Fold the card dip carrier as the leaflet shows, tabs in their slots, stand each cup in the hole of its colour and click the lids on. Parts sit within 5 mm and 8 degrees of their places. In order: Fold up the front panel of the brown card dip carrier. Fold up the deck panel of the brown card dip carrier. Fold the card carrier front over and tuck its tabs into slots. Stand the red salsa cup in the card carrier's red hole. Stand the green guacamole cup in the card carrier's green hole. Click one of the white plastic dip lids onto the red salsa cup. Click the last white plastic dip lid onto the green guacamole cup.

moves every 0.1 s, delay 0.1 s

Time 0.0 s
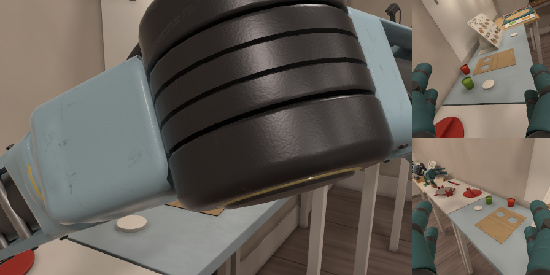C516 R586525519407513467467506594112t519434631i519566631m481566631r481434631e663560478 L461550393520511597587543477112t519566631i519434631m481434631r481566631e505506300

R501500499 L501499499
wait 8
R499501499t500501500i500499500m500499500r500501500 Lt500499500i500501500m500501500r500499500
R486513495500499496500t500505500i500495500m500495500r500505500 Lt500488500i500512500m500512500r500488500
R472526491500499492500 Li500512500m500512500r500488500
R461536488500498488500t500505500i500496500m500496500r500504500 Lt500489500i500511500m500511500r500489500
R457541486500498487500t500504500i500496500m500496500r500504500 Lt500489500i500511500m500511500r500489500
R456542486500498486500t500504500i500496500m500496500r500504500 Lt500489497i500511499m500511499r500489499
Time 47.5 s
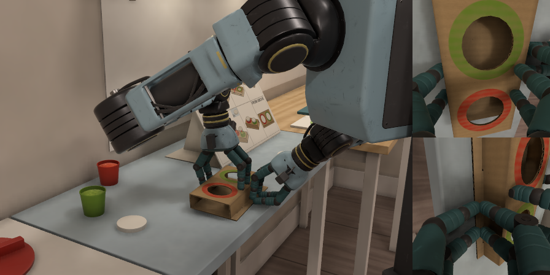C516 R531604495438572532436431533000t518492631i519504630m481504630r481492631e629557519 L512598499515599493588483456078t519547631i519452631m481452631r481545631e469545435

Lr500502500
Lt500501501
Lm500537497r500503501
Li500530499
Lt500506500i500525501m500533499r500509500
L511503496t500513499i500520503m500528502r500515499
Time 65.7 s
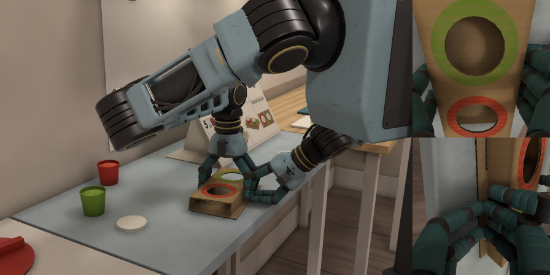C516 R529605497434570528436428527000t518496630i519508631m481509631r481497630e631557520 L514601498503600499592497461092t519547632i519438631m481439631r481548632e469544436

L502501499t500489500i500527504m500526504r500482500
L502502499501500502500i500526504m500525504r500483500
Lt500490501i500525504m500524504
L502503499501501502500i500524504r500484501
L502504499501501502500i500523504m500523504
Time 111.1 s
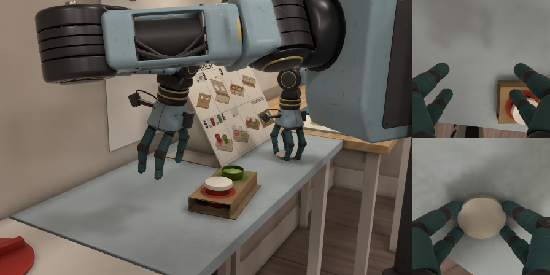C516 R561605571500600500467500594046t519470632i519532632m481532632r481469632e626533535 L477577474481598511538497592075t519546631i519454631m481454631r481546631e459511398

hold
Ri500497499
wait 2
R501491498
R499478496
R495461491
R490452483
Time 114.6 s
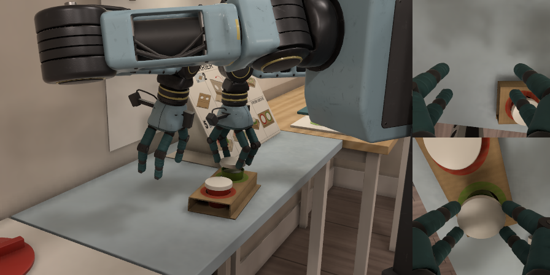C516 R517589510500600501425500566047t519469631i519532631m481532631r481469631e592531523 L477577474481598511538497592075t519546631i519454631m481454631r481546631e459511398

R501511500
R502510500
R501509499
hold
hold
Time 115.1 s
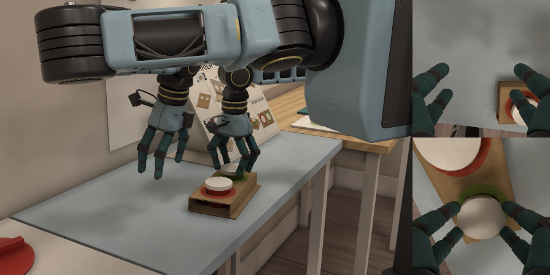C516 R517593510500600501425499566047t519469630i519532631m481531631r481469631e592532522 L477577474481598511538497592075t519546631i519454631m481454631r481546631e459511398

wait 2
Rt500507499i500489498m500487497r500513497
R502503500t500515497i500478495m500476493r500524494
R502505500t500521494i500469490m500467488r500533488
R502508499
R502511499
R502513500t499519495i500469490 L501500500
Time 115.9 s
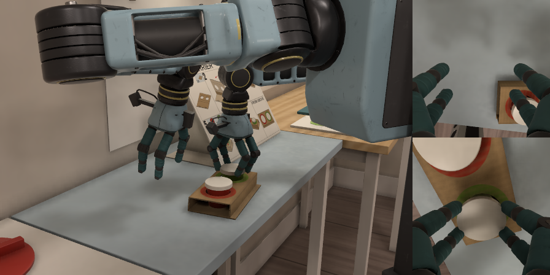C516 R517593510499600501425499566043t519471630i519530631m481530630r481471630e592532522 L477577474481598511538497592075t519546631i519454631m481454631r481546631e459511398

hold
R501509500
R501504499
R501499499
R501494500
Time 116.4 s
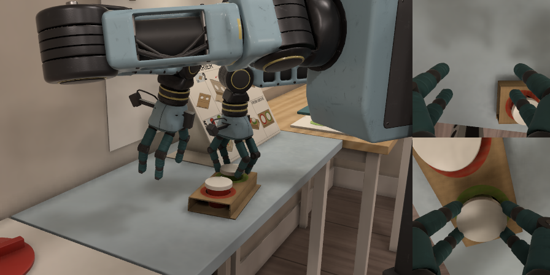C516 R517594510500600501425499566043t519471630i519530631m481530630r481471630e592532522 L477577474481598511538497592075t519546631i519454631m481454631r481546631e459511398

R502489500
R502485499
R502483498
R502487498
hold
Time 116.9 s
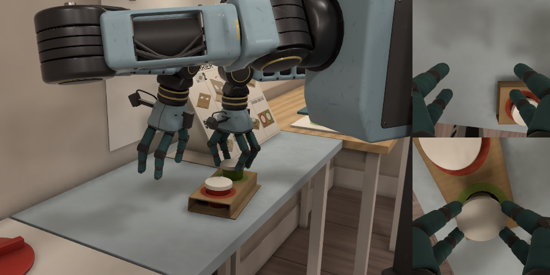C516 R517589509500600501425499566043t519471630i519530631m481530630r481471630e592531523 L477577474481598511538497592075t519546631i519454631m481454631r481546631e459511398

hold
R501499500
hold
hold
R501504500
R500508500
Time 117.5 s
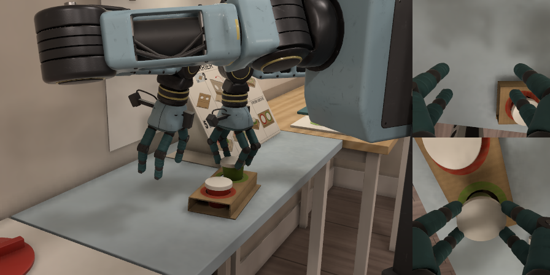C516 R517589510500600501425499566043t519471630i519530631m481530630r481471630e592531523 L477577474481598511538497592075t519546631i519454631m481454631r481546631e459511398

R500511500
R500510500
R500508500
R501506500t500514497i500476493m500475493r500524493
Rt500505499i500492498m500491498r500508498
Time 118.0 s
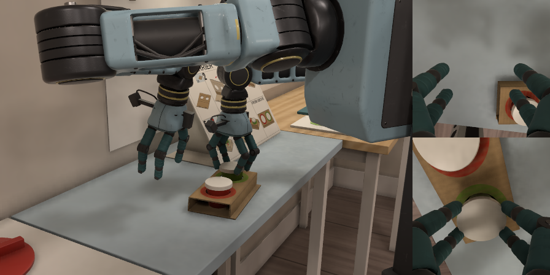C516 R516593510500600501425500566043t519471630i519530631m481530630r481471630e592532522 L477577474481598511538497592075t519546631i519454631m481454631r481546631e459511398

Rt500499500i500501500m500501500r500499500
Rt500497500i500503500m500503500r500497500
Rt500495500i500505500m500505500r500496500
Rt499488500i500512500m500512500r500488500
Rt499487501m500512500r500487500
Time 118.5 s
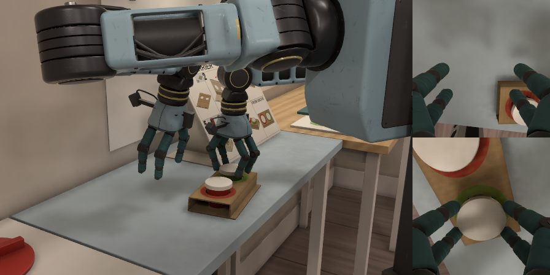C516 R516593510500600501425499566052t519466630i519535631m481534631r481467630e592532522 L477577474481598511538497592075t519546631i519454631m481454631r481546631e459511398

Rt499492501i500507500m500507500r500492500
Rt500498500i500502500
Rt500501500
R501498499t500498500i500503500m500503500r500497500
R501490499
R501479499t500497500
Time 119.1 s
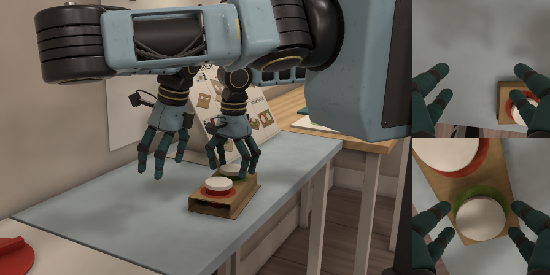C516 R516593510500600501425500566072t519456631i519544631m481544631r481456630e592532522 L477577474481598511538497592075t519546631i519454631m481454631r481546631e459511398

R503467500
R508459500501500502500t500497500i500504500m500504500r500496500e506483511
R521456499503500506500e523484520
R535457499505500510500t500496500i500505500m500505500r500495500e541487527
R548459499507500514500t500496500i500504500
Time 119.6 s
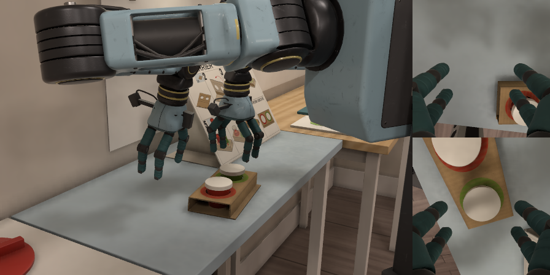C516 R519579510496600503425495566080t519452631i519548631m481548631r481452631e598527528 L477577474481598511538497592075t519546631i519454631m481454631r481546631e459511398

R555460500508500516500t500495500i500505500m500504500r500495500
R559462499508500517500t500496500i500504500m500504500r500495500
R556464498508500516500i500503500
R541475498505500512500
R523486498503500506500t500499500
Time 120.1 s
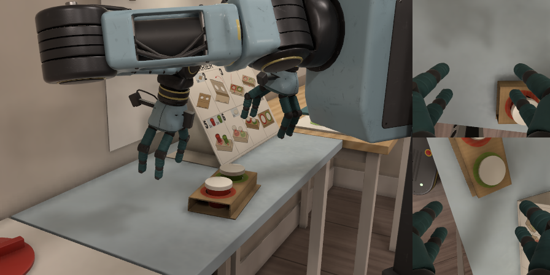C516 R540563511472595514429470564091t519446631i519554631m481553631r481446631e625524537 L477577474481598511538497592075t519546631i519454631m481454631r481546631e459511398

hold
hold
R501500500
hold
hold
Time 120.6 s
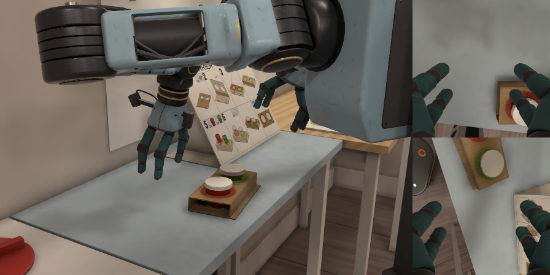C516 R543561511469594515430467564092t519446631i519554631m481554631r481446631e627524537 L477577474481598511538497592075t519546631i519454631m481454631r481546631e459511398

hold
R502500500
hold
hold
hold
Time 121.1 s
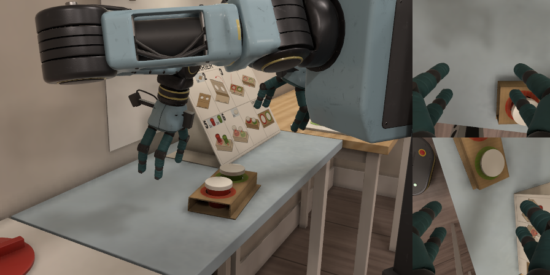C516 R544561511469594515430467564092t519446631i519554631m481554631r481446631e627524537 L477577474481598511538497592075t519546631i519454631m481454631r481546631e459511398

hold
hold
hold
hold
hold
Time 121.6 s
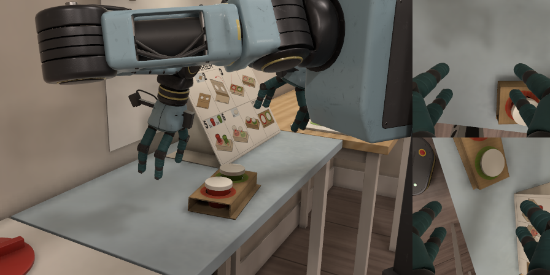C516 R544561511469594515430467564092t519446631i519554631m481554631r481446631e627524537 L477577474481598511538497592075t519546631i519454631m481454631r481546631e459511398

done
